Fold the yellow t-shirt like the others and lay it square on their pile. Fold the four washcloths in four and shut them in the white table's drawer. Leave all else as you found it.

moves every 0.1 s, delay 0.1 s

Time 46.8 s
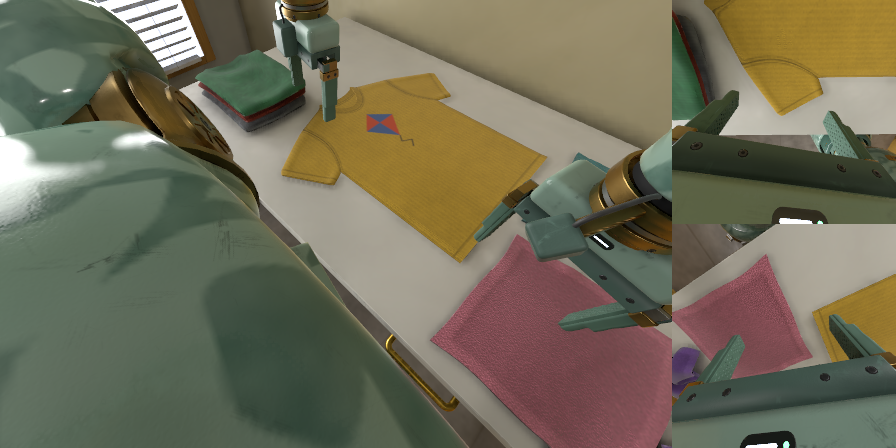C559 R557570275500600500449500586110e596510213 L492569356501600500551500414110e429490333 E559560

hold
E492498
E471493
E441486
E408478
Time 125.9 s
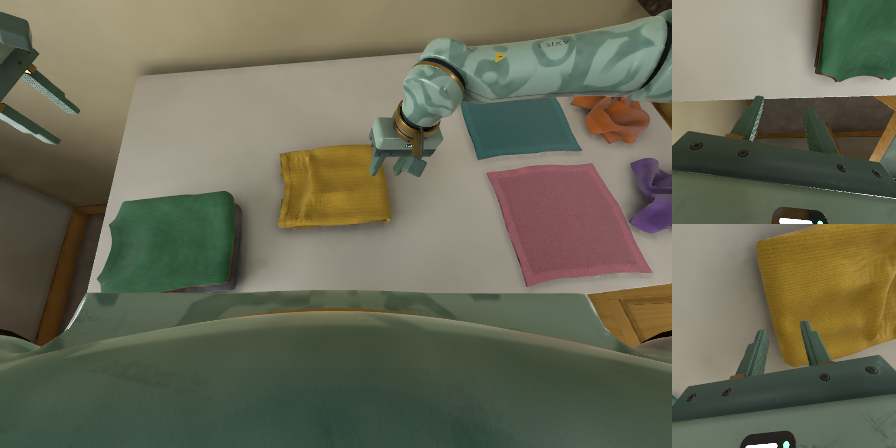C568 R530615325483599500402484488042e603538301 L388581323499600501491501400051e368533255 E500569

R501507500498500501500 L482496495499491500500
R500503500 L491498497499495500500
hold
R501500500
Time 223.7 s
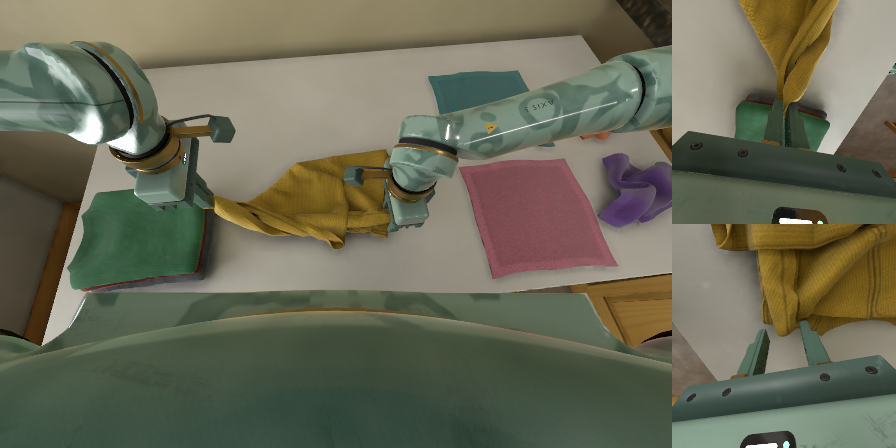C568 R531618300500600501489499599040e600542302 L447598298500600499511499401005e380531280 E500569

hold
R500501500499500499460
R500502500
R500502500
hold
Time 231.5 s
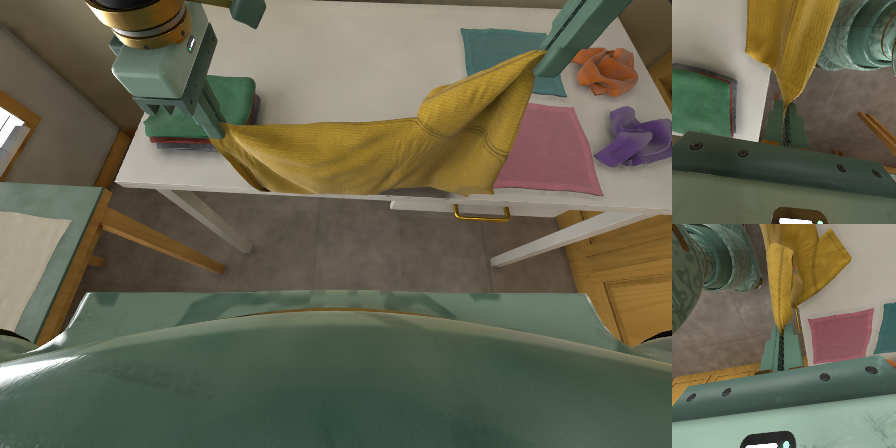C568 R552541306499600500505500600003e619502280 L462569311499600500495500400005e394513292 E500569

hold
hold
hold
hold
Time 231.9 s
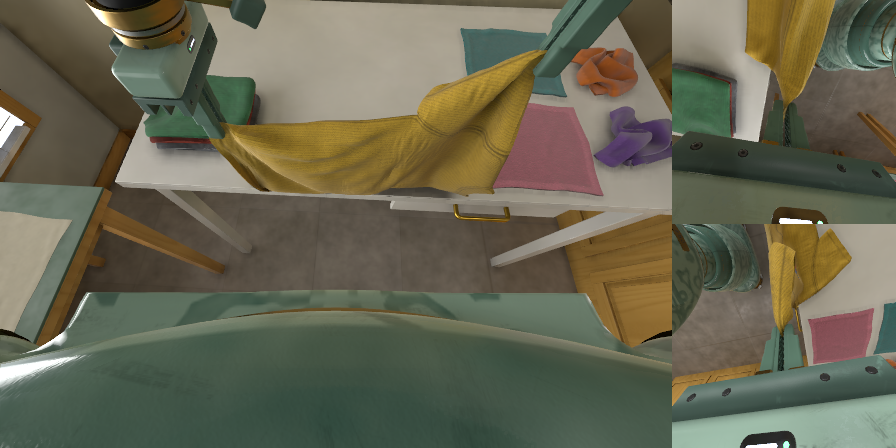C568 R552541306499600500505500600003e619502280 L462569311499600500495500400005e394513292 E500569

hold
hold
hold
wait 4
R500489499502500500500 L500489499502500498500
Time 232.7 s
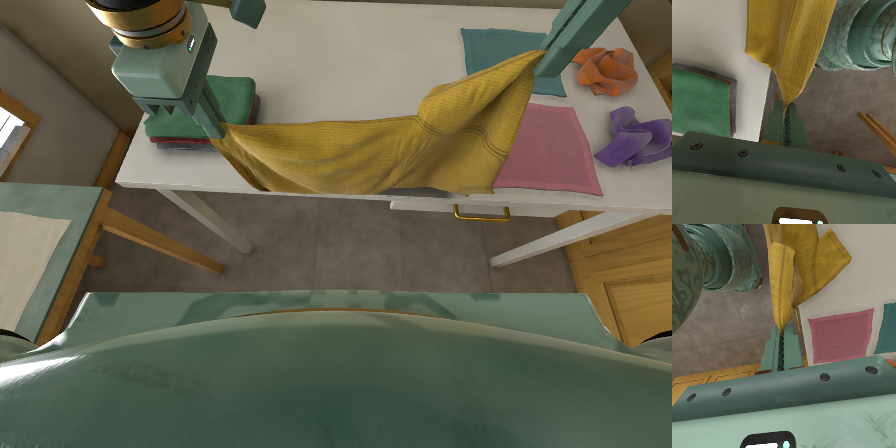C568 R552541306499600500505500600003e619502280 L462569311499600500495500400005e394513292 E500569

R500477499503500500500 L500477499503499496500
R500464497505500499500 L500465498505499495500
R500457497507500499500 L499457497506499494500
R501454498507500499500 L499453497506499493500
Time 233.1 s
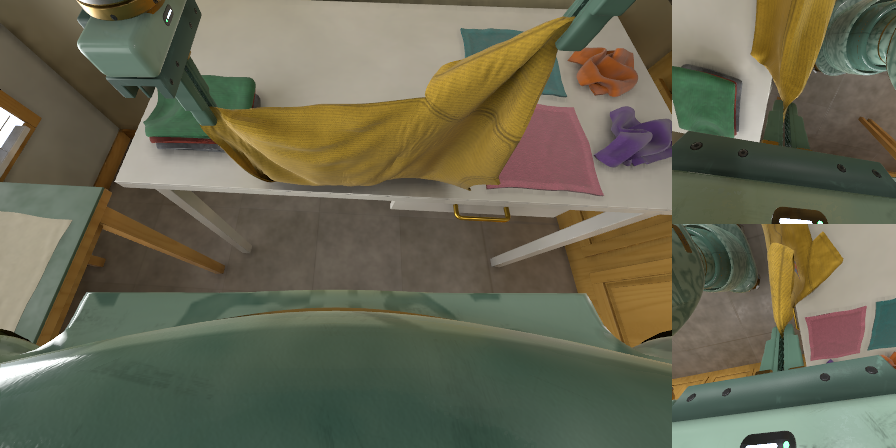C568 R552530305500600506505494600003e617495277 L463558310505600506496506400005e390507286 E500569

R501453498507500499500 L500454498506499493500
R500453498507500499500 L500454499506499492500
R500453498507500499500 L500453498507499492500
R500453498507501500500 L500453497507500493500
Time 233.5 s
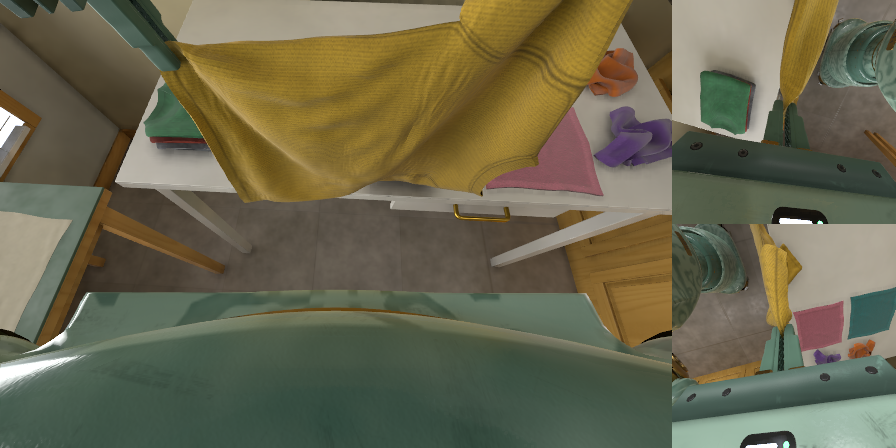C568 R553510304501599516505484599003e613484270 L462538309517597515498516401005e387501279 E500569

R501455497507501500500 L500455498506500493500
R501464498506500499500 L501464499505499494500
R500475499504500499500 L500475499504499496500
R500487500 L500487499
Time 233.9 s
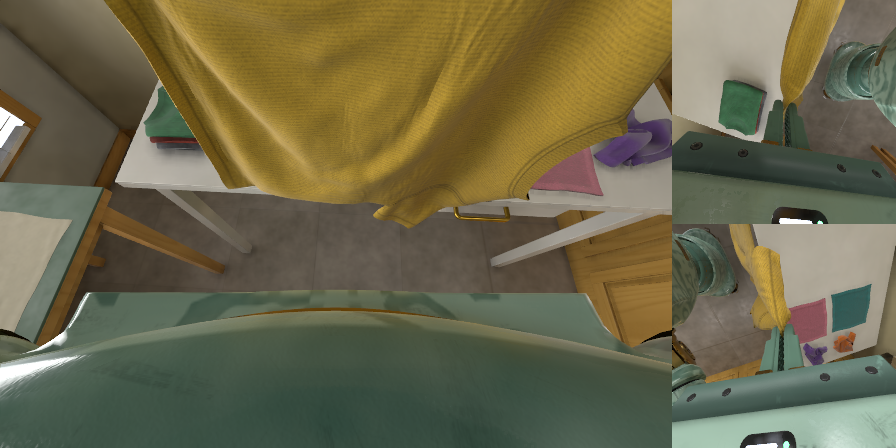C568 R553493303501597525505475597003e609476264 L463521309525594524501524403005e386497275 E500569

R501495500501500500500
hold
hold
hold
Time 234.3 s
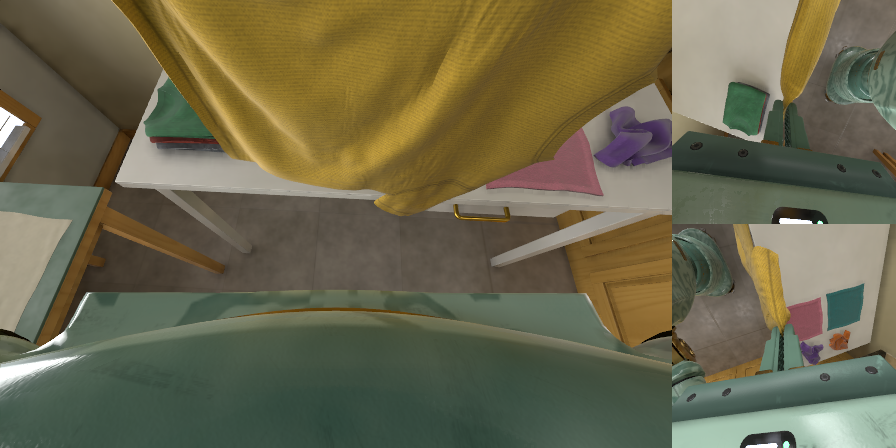C568 R553491303502597526506474596003e608475263 L463519309526593524501525403005e386496274 E500569

hold
hold
hold
hold
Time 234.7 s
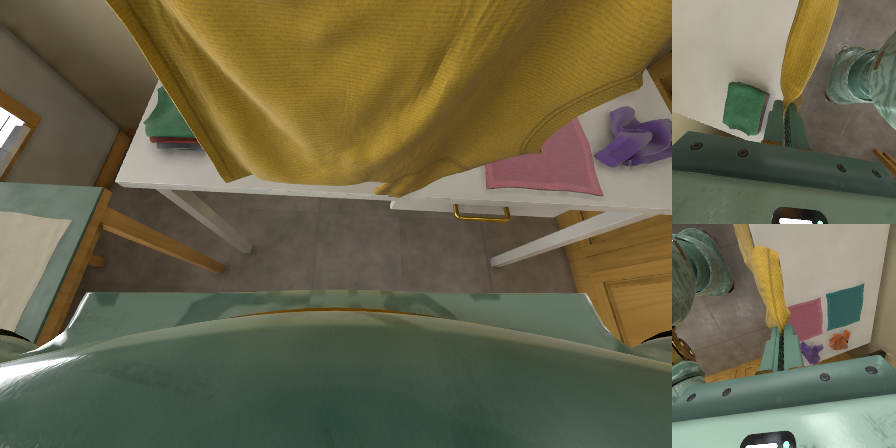C568 R553491303502597526506474596003e608475263 L463519309526593524501525403005e386496274 E500569

hold
hold
hold
hold
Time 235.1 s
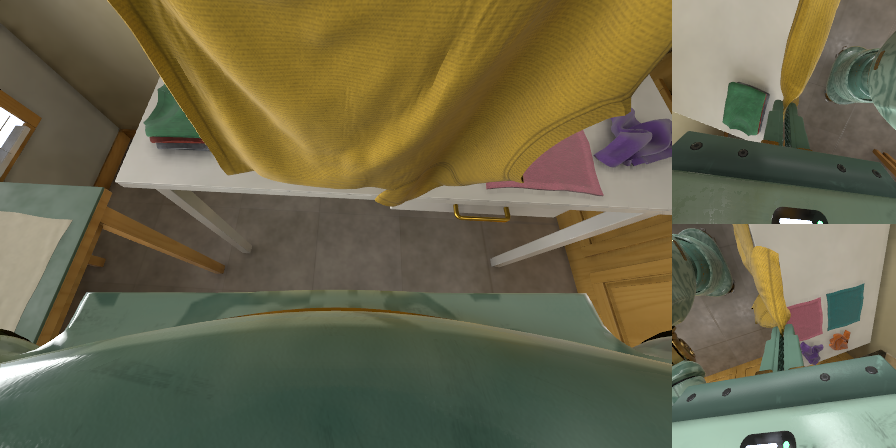C568 R553491303502597526506474596003e608475263 L463519309526593524501525403005e386496274 E500569

hold
hold
hold
hold
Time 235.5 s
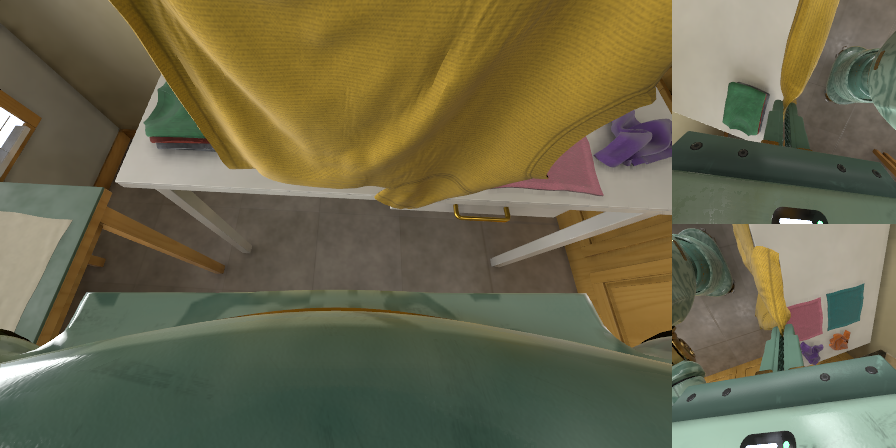C568 R553491303502597526506474596003e608475263 L463519309526593524501525403005e386496274 E500569

hold
hold
hold
hold
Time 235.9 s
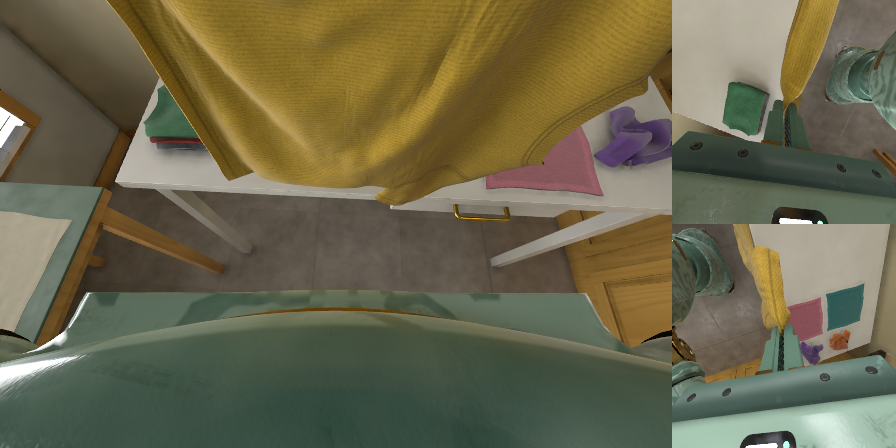C568 R553491303502597526506474596003e608475263 L463519309526593524501525403005e386496274 E500569

hold
hold
hold
hold
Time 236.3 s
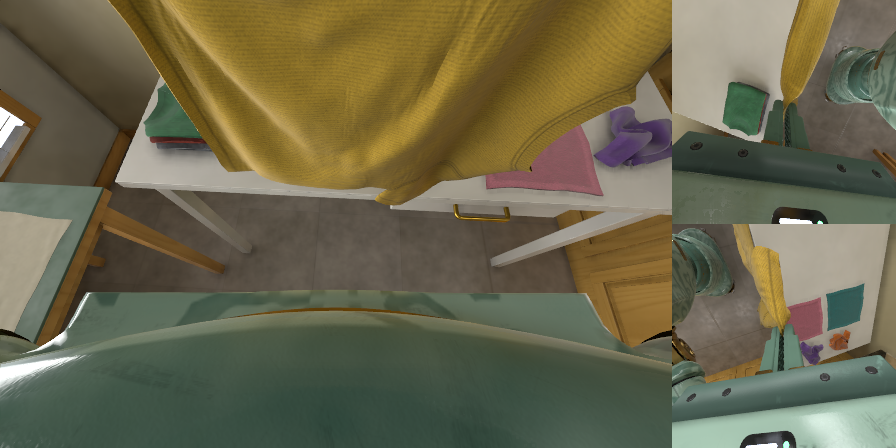C568 R553491303502597526506474596003e608475263 L463519309526593524501525403005e386496274 E500569

hold
hold
hold
hold
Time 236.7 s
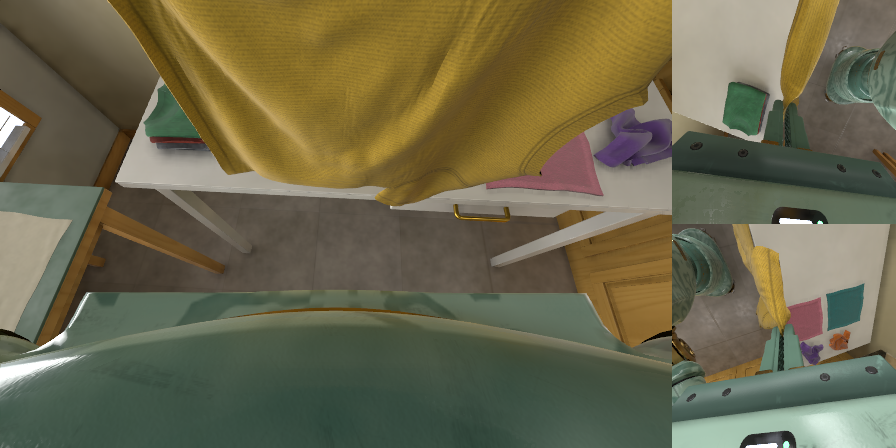C568 R553491303502597526506474596003e608475263 L463519309526593524501525403005e386496274 E500569

hold
hold
hold
hold
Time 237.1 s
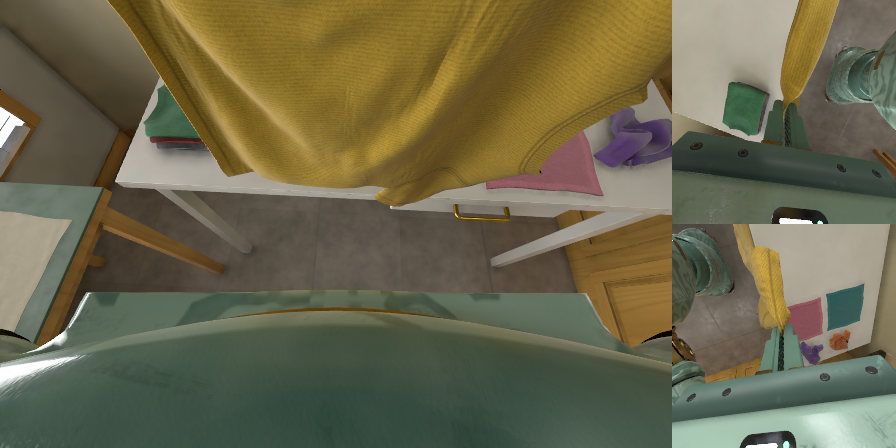C568 R553491303502597526506474596003e608475263 L463519309526593524501525403005e386496274 E500569

hold
hold
hold
R500509499499500500500 L500509500499500501500
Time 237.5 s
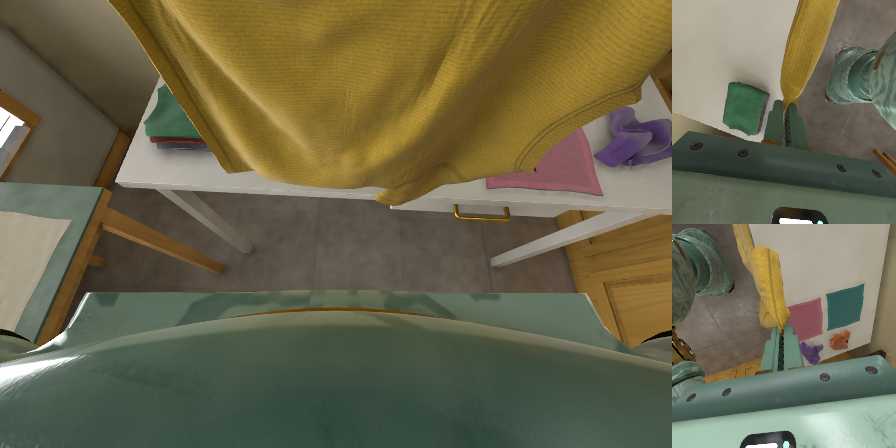C568 R553491303502597526506474596003e608475263 L463519309526593524501525403005e386496274 E500569

R499520499497500500500 L500520499497501503500
R499531500495500501500 L500531499495501505500
R500537500494500501500 L500537500494501507500
R500540500493500501500 L500540499494501508500
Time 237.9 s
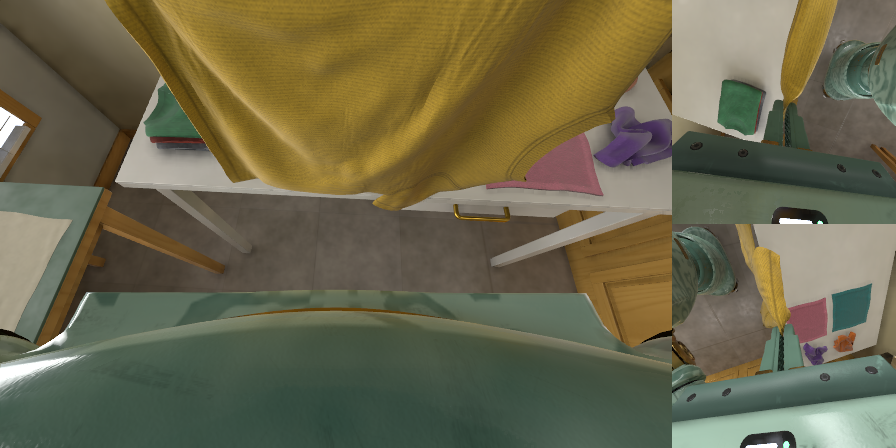C568 R553501303501598521506479598003e612482268 L463529309521596519499520402005e387500278 E500569

R500541501493500501500 L500540499494501507500
R500540501493500501500 L500540499494501507500
R500540503493500500500 L500539500494501507500
R500540505494500500500 L500538500495501506500
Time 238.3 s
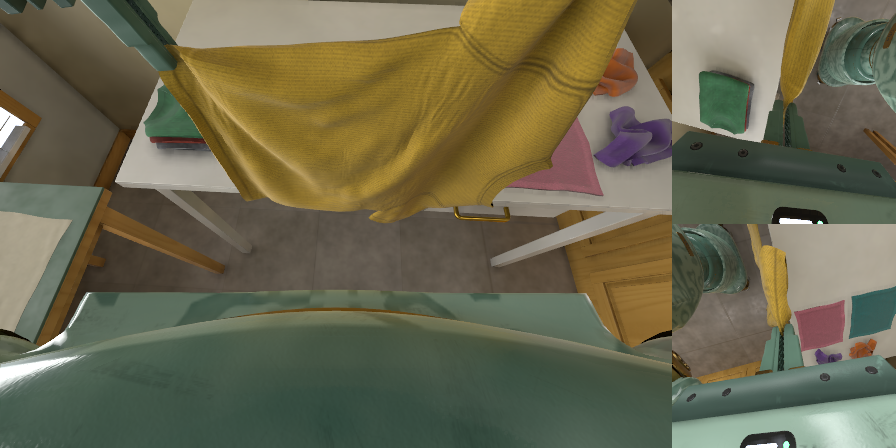C568 R553519304500599511506489599003e616491275 L463546308511599510496510401005e390504284 E500569

R500540507495500501500 L500537500496501505500
R500538510496500501500 L500535501496500504500
R501536512496500500500 L501533501496500504500
R501528511497499500500 L501526501497500503500
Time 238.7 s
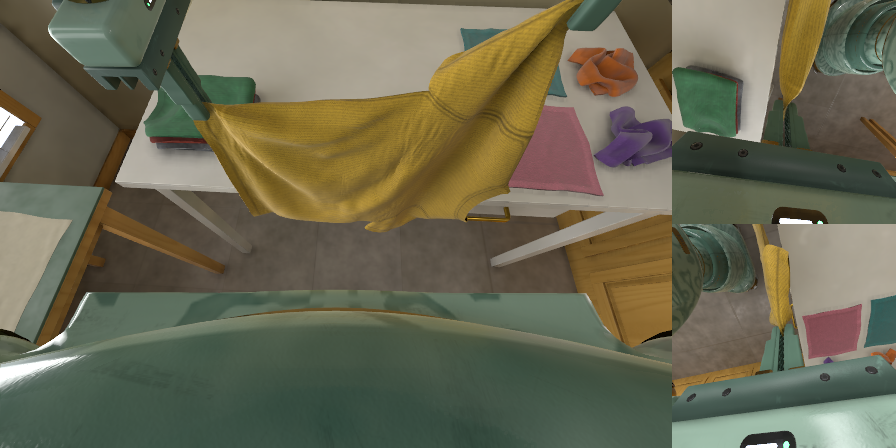C568 R553536308500600503506497600003e617500280 L463562309503600503495503400005e392511290 E500569

R500519508 L500517501498500502500
R500509503 L500508499
R500502500500500500500
L500500499
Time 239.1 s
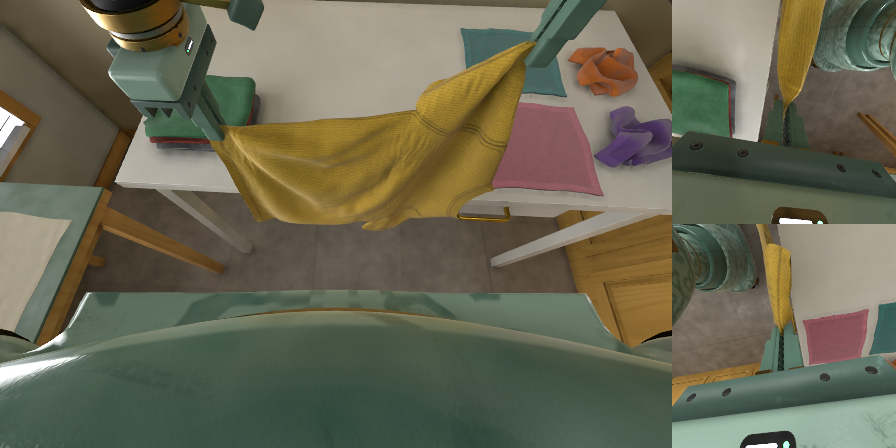C568 R553543311500600501505499600003e618503282 L463569309500600500494500400005e393513291 E500569

R500499500
hold
hold
hold
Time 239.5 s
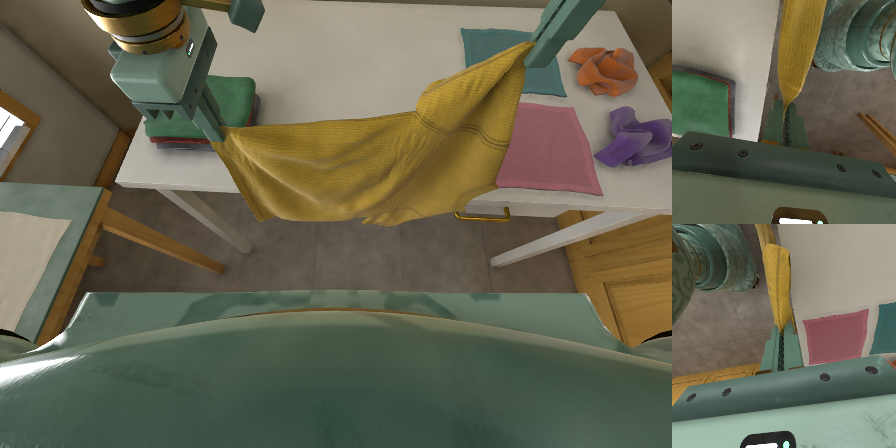C568 R553543311500600500505500600003e618503282 L463569309500600500494500400005e393513291 E500569

hold
hold
B501500500
B503500500
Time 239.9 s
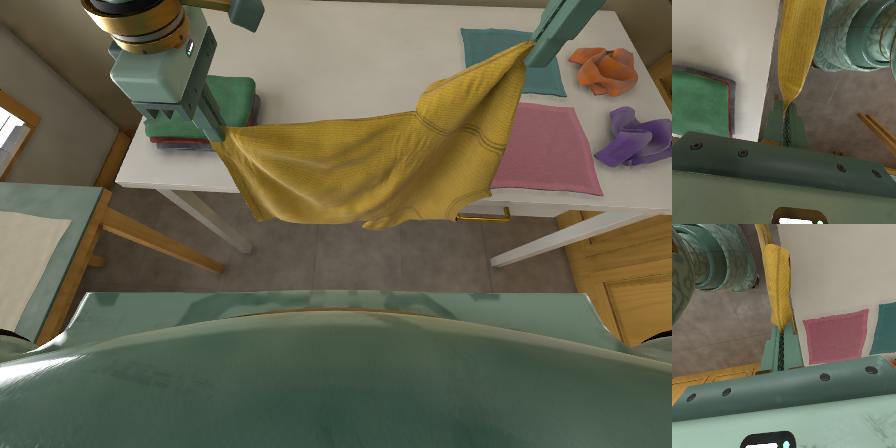C568 R553543311500600500505500600003e618503282 L463569310500600500494500400005e393513291 E500569

B506500500
R500500500 B508499500
B510499500
B513499500
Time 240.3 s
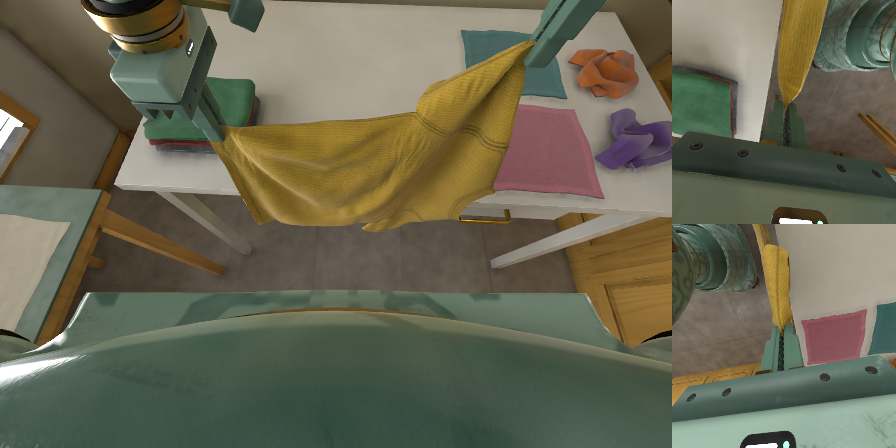C568 R553543311500600500505500600003e618503283 L463569310500600500494500400005e393513292 E500569

B515499499
B517499499
B518499500
B520499500
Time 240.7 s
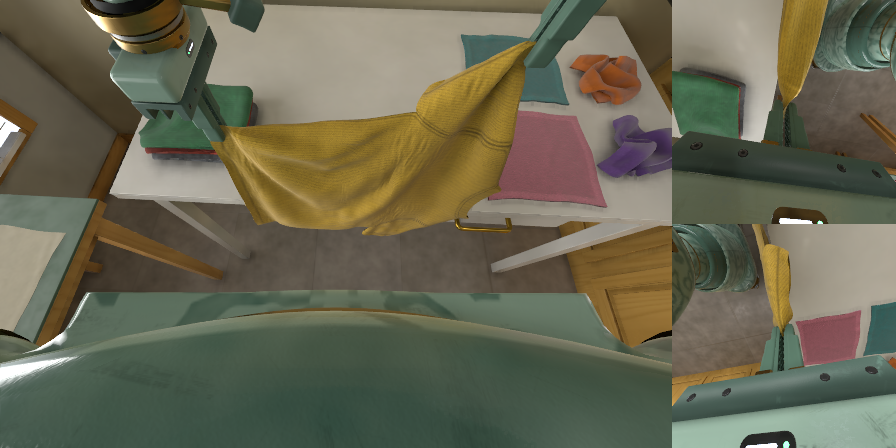C568 R553543311500600500505500600003e618503283 L463569310500600500494500400005e393513292 E500569

B522499499
B524499499
B525498500
B525498500
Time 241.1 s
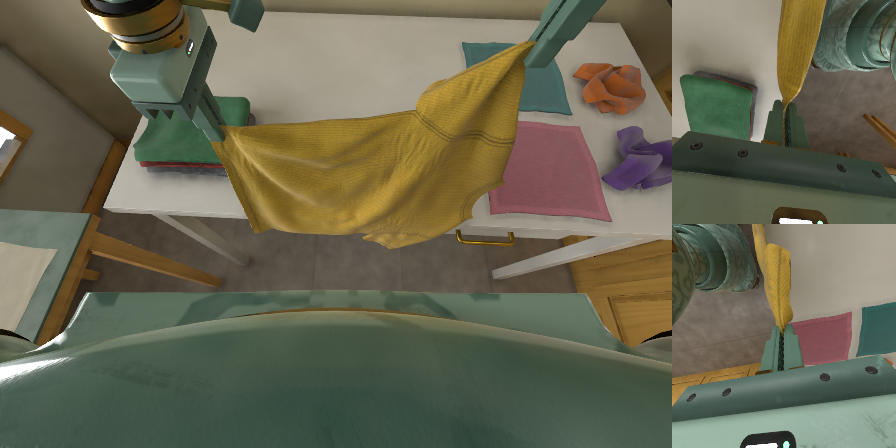C568 R553543311500600500505500600003e618503283 L463569310500600500494500400005e393513293 E500569

B526498499
B527498499
B528498499
B528499499
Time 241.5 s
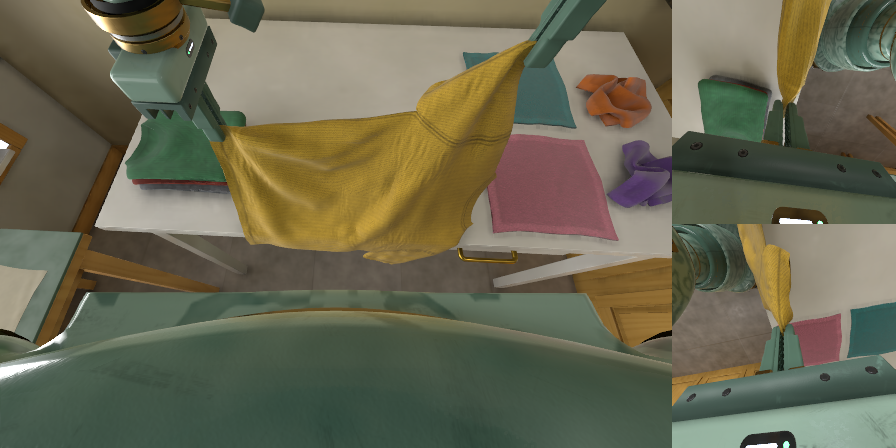C568 R553543311500600500505500600003e618503284 L463569310500600500494500400005e393513293 E500569

B528499499
B528498500
B527498500
B527498499
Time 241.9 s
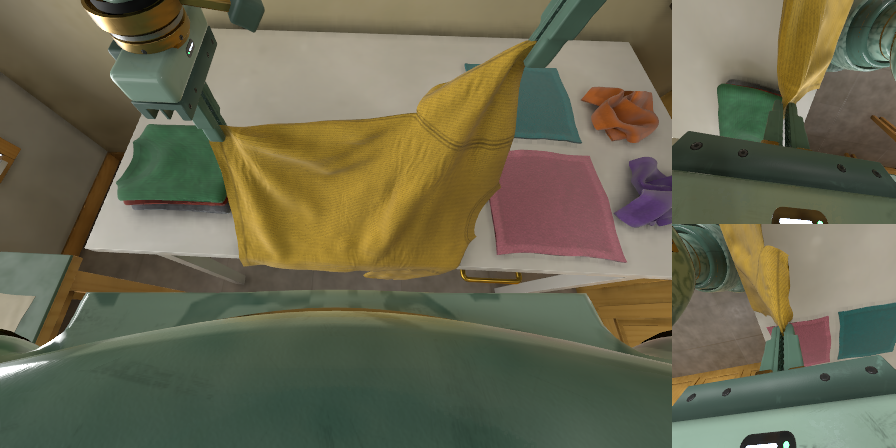C568 R553543311500600500505500600003e618503283 L463569310500600500494500400005e394513293 E500569

B526499499
B525499500
B524499500
B523498499
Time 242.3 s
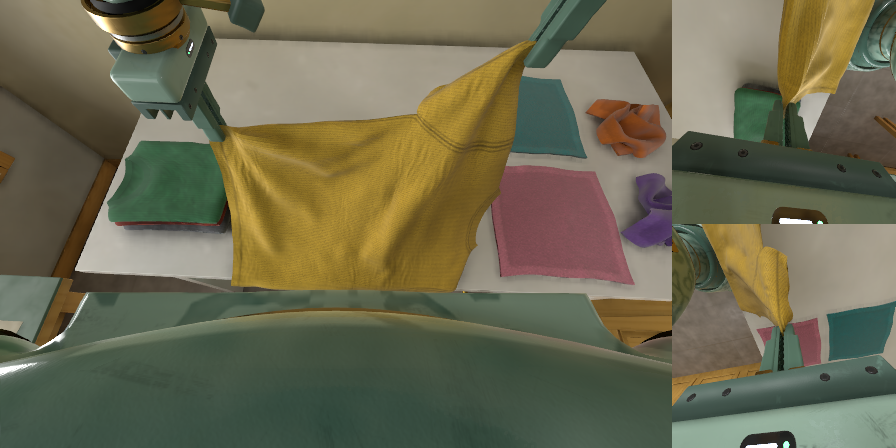C568 R553543311500600500505500600003e618503283 L463569309500600500494500400005e394513293 E500569

B522498499
B520499500
B518499500
B515499500
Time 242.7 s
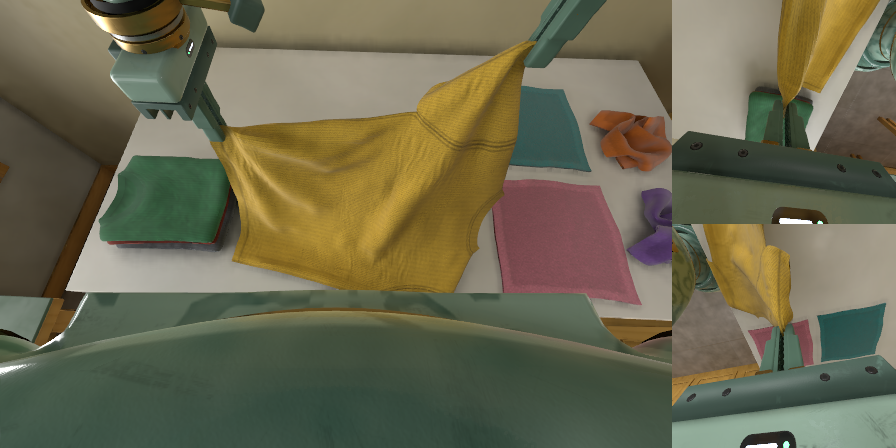C568 R553543311500600500505500600003e618503283 L463569309500600500494500400005e393513292 E500569

B513499499
B511499499
B510499500
B507500500
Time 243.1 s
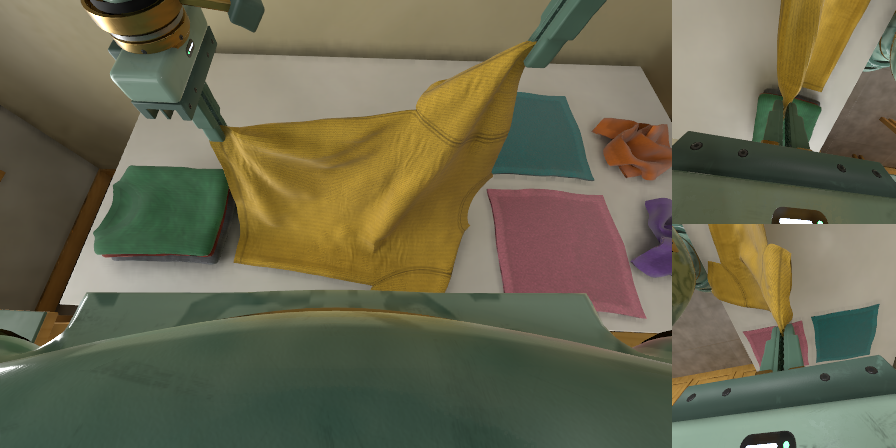C568 R553543311500600500505500600003e618503283 L463569309500600500494500400005e393513292 E500569

B505500500
hold
hold
hold
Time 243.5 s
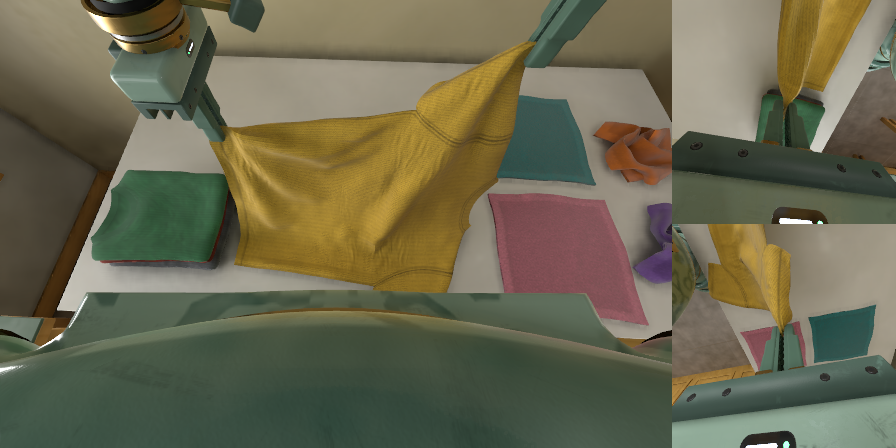C568 R553543311500600500505500600003e618503282 L463569309500600500494500400005e393513291 E500569

hold
hold
hold
hold
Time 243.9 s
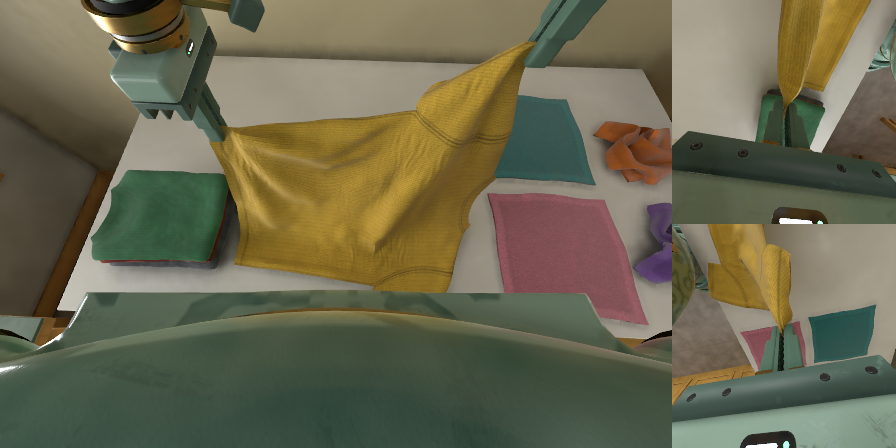C568 R553543311500600500505500600003e618503282 L463569310500600500494500400005e393513291 E500569

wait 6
R500504506 L500502503
R501508514501500500500 L500504507
R502513522 L501507512
R502517527502500500500 L501509516
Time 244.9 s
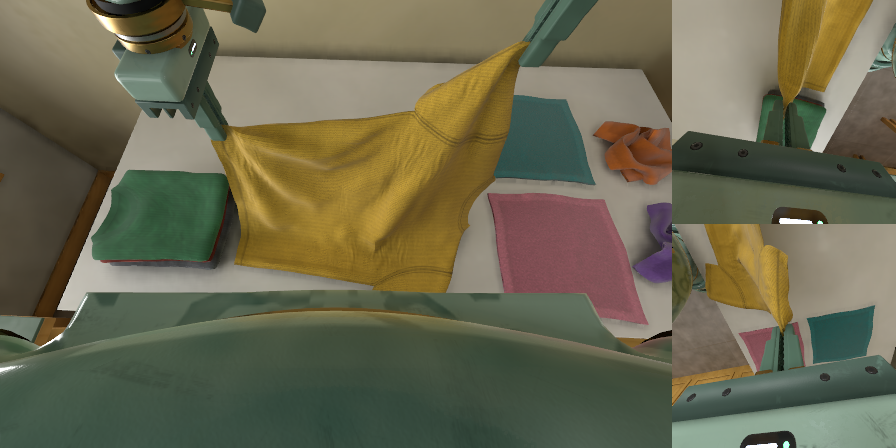C568 R553546315500600501505499600003e617504284 L463570312500600500494500400005e394515292 E500569

R502519529 L501510516
R502520529502500500500 L500511516
R501520528502499500500 L500512516
R502520527502499500500 L501512517
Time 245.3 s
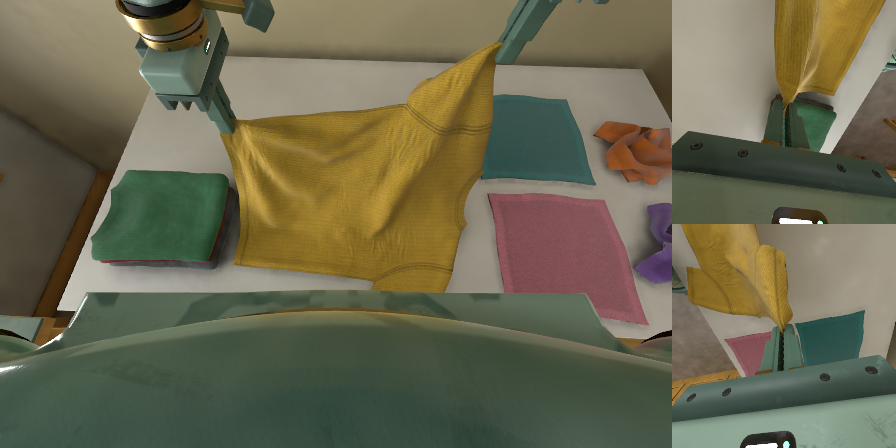C568 R554554328500600503505497600003e614508288 L463575319500600500494500400005e396519295 E500569

R502521526502500500500 L501513517500499500500
R502522526503500500500 L501513517
R501522526 L501514516
R501522526502500500500 L501515516
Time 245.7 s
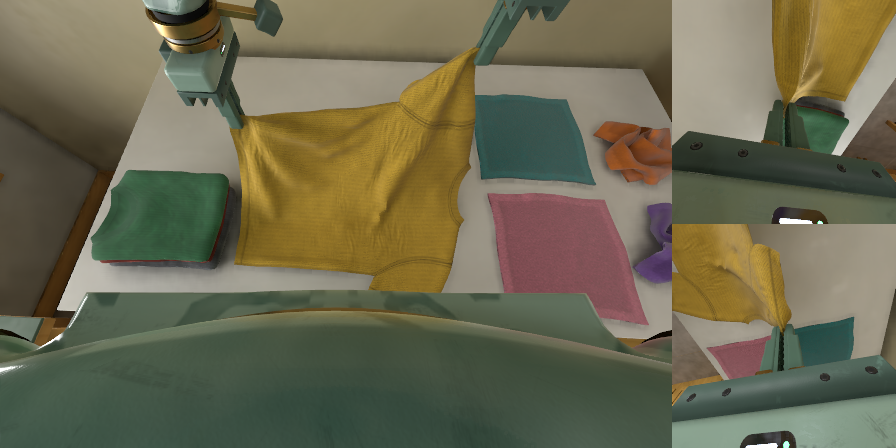C568 R555564340500600505505495600003e611513293 L463581327500600500495500400005e398523298 E500569

R502523525503500500500 L501515517
R502524524503500500500 L501515517
R502524524503500500500 L501517518
R501525523503500500500 L501518518
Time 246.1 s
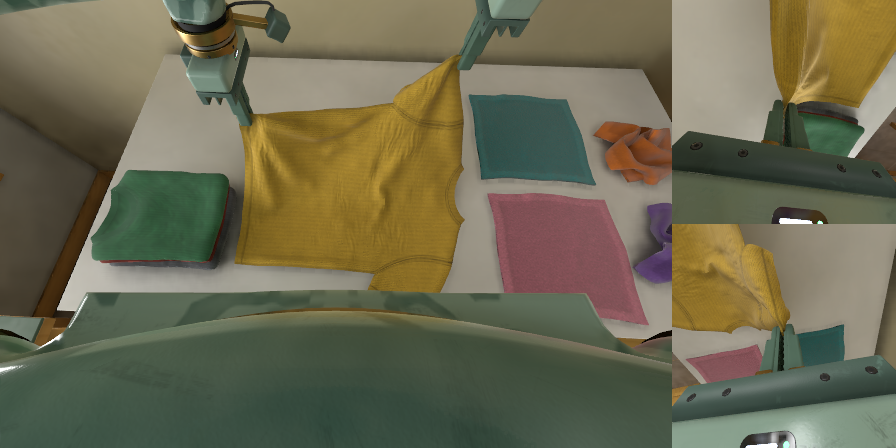C568 R556574351500600508505492600003e607519297 L463588334500600500495500400005e402528300 E500569

R501526523503500500500 L501519518500500500500
R502526522504500500500 L502519518
R502526522504500500500 L502520517
R501526521503500500500 L501521517
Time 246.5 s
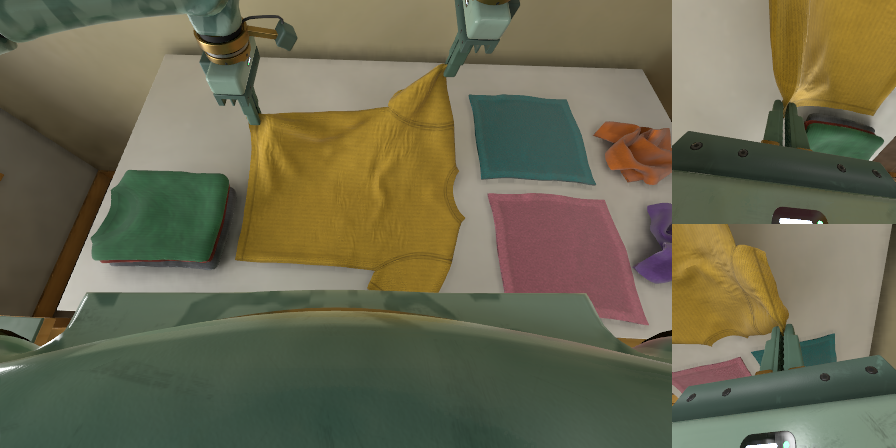C568 R556585361501599512505488599003e604525301 L464596342500600500495500400005e406534303 E500569

R500527520503500500500 L501521517
R501527520504500500500 L501521516
R502527520504500500500 L501521515
R501527519503500500500 L501521514
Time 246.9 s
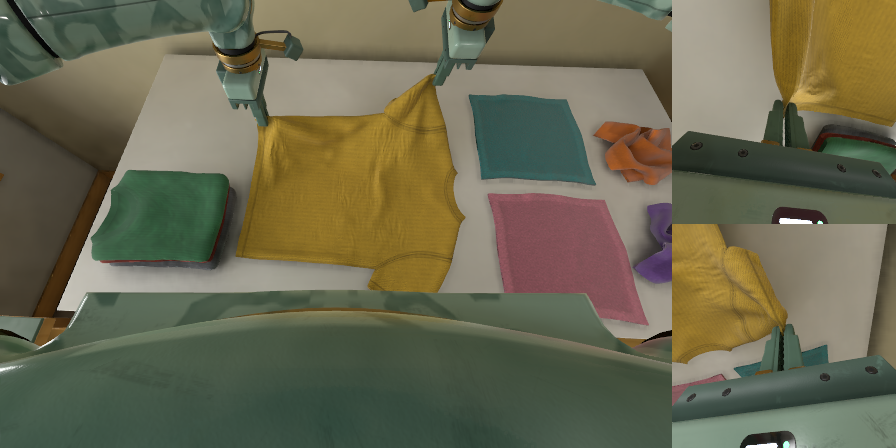C568 R557597370501599516505484599003e598533304 L464606350500600500495500400005e411541305 E500569

R501528519503500500500 L501521513
R501529519504499500500 L501521512
R501529518504500500500 L501521512
R501528516504500500500 L501521511500499500500
